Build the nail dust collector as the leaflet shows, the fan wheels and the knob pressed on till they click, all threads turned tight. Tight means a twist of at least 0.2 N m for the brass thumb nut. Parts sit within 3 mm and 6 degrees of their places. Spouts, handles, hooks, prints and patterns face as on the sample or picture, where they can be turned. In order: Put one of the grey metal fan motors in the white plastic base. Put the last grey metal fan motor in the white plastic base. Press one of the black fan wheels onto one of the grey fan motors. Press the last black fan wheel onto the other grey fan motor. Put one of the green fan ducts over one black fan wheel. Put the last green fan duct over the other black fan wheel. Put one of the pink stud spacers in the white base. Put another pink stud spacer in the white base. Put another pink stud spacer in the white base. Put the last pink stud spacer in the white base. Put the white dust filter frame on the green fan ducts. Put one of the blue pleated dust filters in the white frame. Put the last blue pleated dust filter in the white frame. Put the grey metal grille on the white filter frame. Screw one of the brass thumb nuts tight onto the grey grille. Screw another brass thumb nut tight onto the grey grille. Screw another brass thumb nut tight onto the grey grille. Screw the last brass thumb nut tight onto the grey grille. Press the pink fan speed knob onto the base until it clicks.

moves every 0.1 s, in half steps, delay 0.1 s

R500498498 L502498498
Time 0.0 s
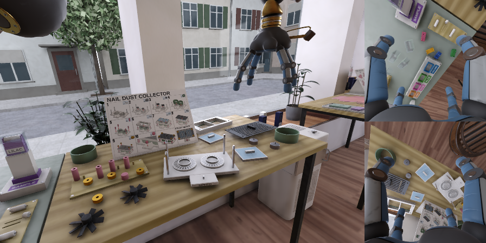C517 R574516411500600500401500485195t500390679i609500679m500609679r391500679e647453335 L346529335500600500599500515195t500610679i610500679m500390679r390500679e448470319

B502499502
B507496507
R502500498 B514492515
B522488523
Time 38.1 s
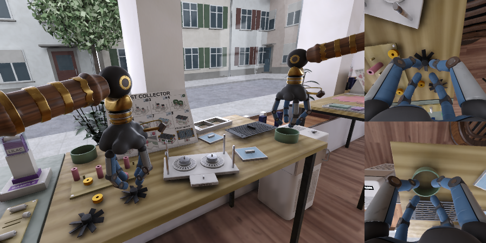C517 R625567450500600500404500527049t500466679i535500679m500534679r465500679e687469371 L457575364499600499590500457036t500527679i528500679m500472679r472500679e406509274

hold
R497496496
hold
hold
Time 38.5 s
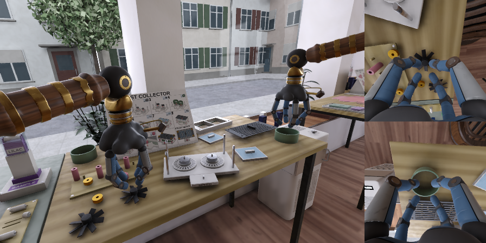C517 R624567449500600500404500527049t500466679i535500679m500534679r465500679e687469371 L457575364499600499590500457036t500527679i528500679m500472679r472500679e406509274

L499502497
L499512497
L499524497
L501534498501500498500
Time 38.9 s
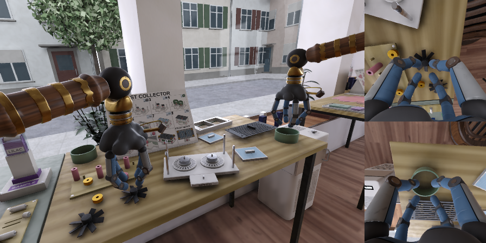C517 R624567449500600500404500527049t500466679i535500679m500534679r465500679e687469371 L457576364499600499590500457036t500527679i528500679m500472679r472500679e406510274

R499498497 L502538496t500497500i497500500m500503500r503500500
L500532496t500495500i494500500m500505500r505500500
L499520497t500495500m500506500r506500500
L498508499t500495500i494500500m500506500r506500500
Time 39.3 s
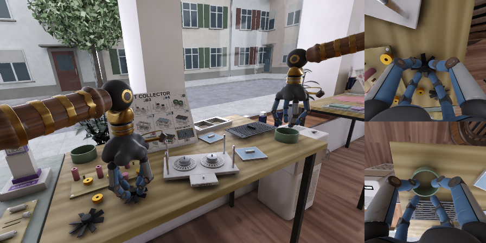C517 R624567449500600500404500527049t500466679i535500679m500534679r465500679e687469371 L458584364500600499590500457031t500525679i526500679m500474679r474500679e408512273

L499502497t500495500i494500500m500505500r506500500
Lt500495500i494500500m500505500r506500500
Lt500494500i493500499m500507499r507500499
Lt500500499i492500498r508500498
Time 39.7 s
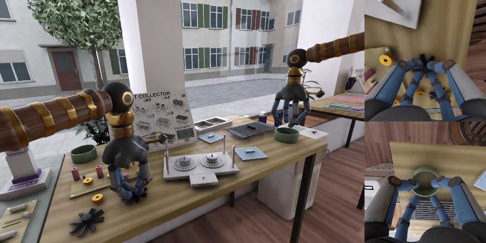C517 R624567449500600500404500527049t500466679i535500679m500534679r465500679e687469371 L458584365500600500590500457021t500520680i521500680m499479680r478500680e408512272

Li491500498m501502499r509500498
L499506497i495500498r510500498
Lr511500497
Lt500497499i492500496m501506498r508499496
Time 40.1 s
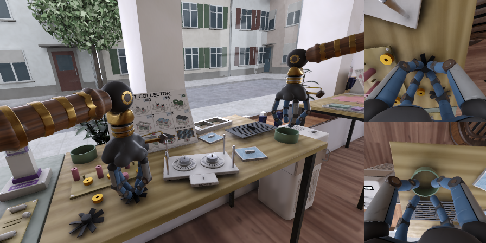C517 R624567449500600500404500527049t500466679i535500679m500534679r465500679e687469371 L458584365500600500590500457020t500520679i520500682m499481680r480500682e408512272

Lt500494498i486500494m500510496r512499493
Lt500492496i482500491m500513493r515499491
hold
hold
L499496497
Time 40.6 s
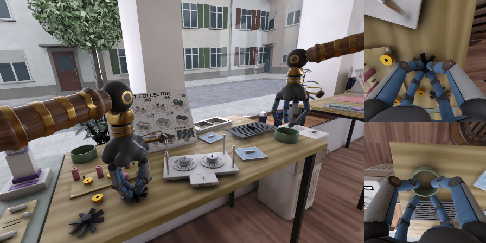C517 R624567449500600500404500527049t500466679i535500679m500534679r465500679e687469371 L458584365500600500590500457016t500518678i520500681m500482679r482501681e408512272

L500484496
L504460497
L516442499e492490521
Re500494504 L544440502e501496538
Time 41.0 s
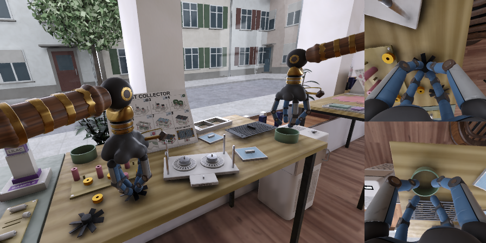C517 R624567449500600500404500527049t500466679i535500679m500534679r465500679e687469371 L458580365500600500590500457016t500519678i520500681m500482679r483501681e408511273

L571444506e514504558
L589456510e507492580
L595470516e500476598
L597480521e511478604
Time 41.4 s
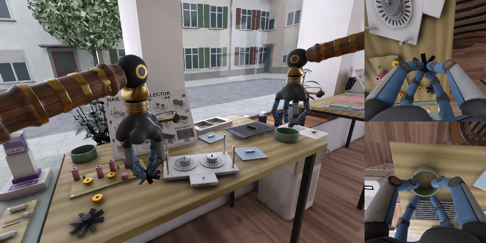C517 R624567449500600500404500527049t500466679i535500679m500534679r465500679e687468371 L472568366500600500590500457016t500519678i520500681m500482679r483501681e408510284

L597486526e536500594
L596492532e557514584
L595494538e566516579
L588496548e561504584
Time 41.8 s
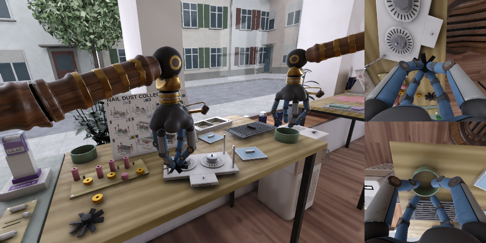C517 R624567449500600500404500527049t500466679i535500679m500534679r465500679e687468371 L493565373500600499590500457016t500519678i520500681m500482679r483501681e415509305

L582498556e547476599
L574496566e547466599
L569494572e556476586
L562494564e556484568
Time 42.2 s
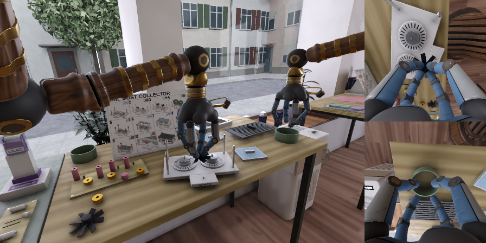C517 R624567449500600500404500527049t500466679i535500679m500534679r465500679e687468371 L512564385499600499590500457016t500519678i520500681m500483679r483501681e428506326

L552494553e549486554
L533496537
L518498522
L505498509
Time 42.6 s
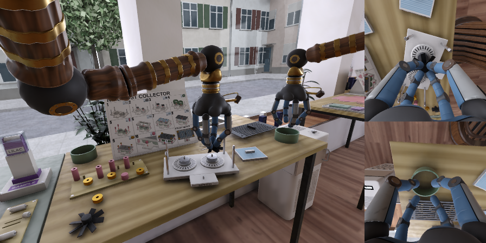C517 R624567449500600500404500527049t500466679i535500679m500534679r465500679e687468371 L524564397500600499590500457016t500519678i520500681m500483679r483501681e438503338

L499498502
hold
hold
L497514496502500496500
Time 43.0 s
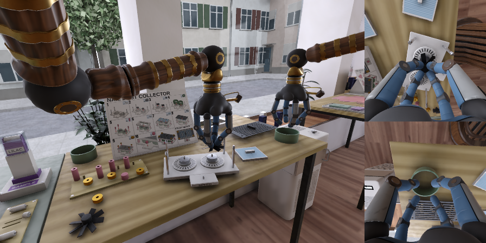C517 R624567449500600500404500527049t500466679i535500679m500534679r465500679e687468371 L524564399500600500590500457016t500519678i520500681m500483679r483501681e439503339

L496530496504500493500
L496532496
L496524496m499511494r513499493
L497518496e504498502
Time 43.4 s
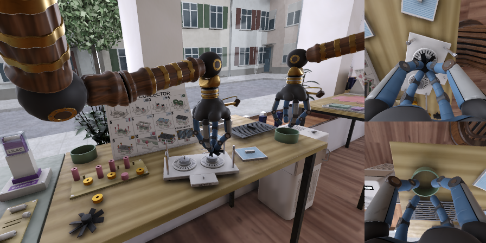C517 R624567449500600500404500527049t500466679i535500679m500534679r465500679e687468371 L524569399503600501590497457016t500519678i520500681m500483679r483501680e438506335

L499514497
hold
L499502497
hold
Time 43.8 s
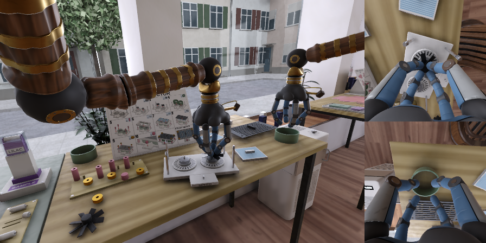C517 R624567449500600500404500527049t500466679i535500679m500534679r465500679e687468371 L524572398503600501590498457016t500519678i519500681m500482679r482501681e438506335

hold
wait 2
L499504497t500489494i476500487m499518490r520499489
L499508497t500483490i468500480m499526484r528499482
L499512497r529499482
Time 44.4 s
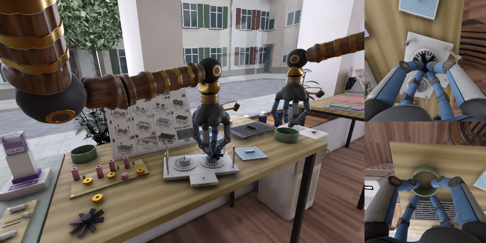C517 R624567449500600500404500527049t500466679i535500679m500534679r465500679e687468371 L524573399503600501590498457016t500518678i519500681m500483679r483501680e438506334

L499516497t500483490m499526484
L499520497
L499524497m500527483r530499481
L499526497
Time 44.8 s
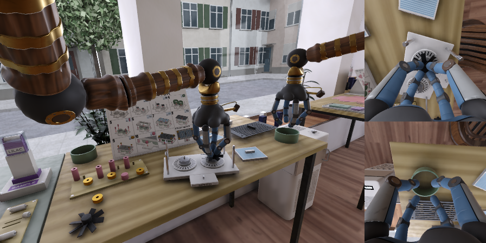C517 R624567449500600500404500527049t500466679i535500679m500534679r465500679e687468371 L524573399503600501590498457015t500518678i519500681m500483679r483501680e439506334

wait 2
L499518497
L499510497
L499502497
L499496497t500487493i475500486m500520488r523499486
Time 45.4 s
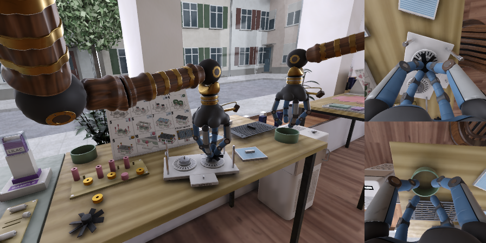C517 R624567449500600500404500527049t500466679i535500679m500534679r465500679e687468371 L524573399503600501590497457015t500518678i519500681m500483679r483501680e439507334

Lt500496498i491500496m500507496r508500496
L500496496t500501500i501500500m500499500r499500500
Lt500501500i501500500m500499500r498500500
L499496497t500502500i502500500m500499500r498500500
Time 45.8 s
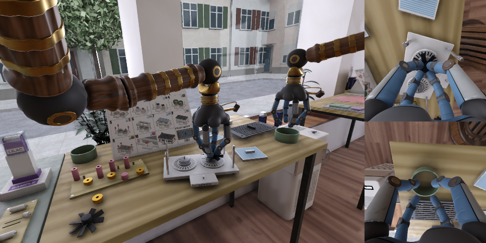C517 R624567449500600500404500527049t500466679i535500679m500534679r465500679e687468371 L524573399503600501590497457016t500519678i520500681m500483679r483502680e439507334

Lt500502499i502500499m500498499r498500499
Lt500505499i506500498m500494499r494500499
Lt500506500i507500498m500493500r492499499
Lt500504501i505500499
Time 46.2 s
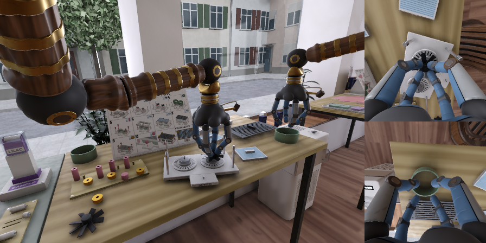C517 R624567449500600500404500527049t500466679i535500679m500534679r465500679e687468371 L524572399503600501590498457023t500522678i523500680m500480678r480502680e439507334

Rt500499500m500501500 Li502500500r497499500
Rt500489504i516500505m500511504r484500505 Li499500500
Rt500465507i554500506m500535507r446500505
Rt500445504i583500494m500559503r417500494
